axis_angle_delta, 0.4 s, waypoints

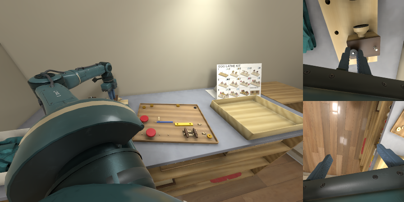R 479 -95 334, 0 0 -100, 0 100 0, 110. L 173 731 111, 0 0 -100, 70 71 0, 18. Base. Head 57 34. Camera 77 74 494, 45 69 -57, 84 -54 0

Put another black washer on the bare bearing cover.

left position: 0.0 0.0 -0.8; gripper: 0.0
base: 0.0 0.0 0.0
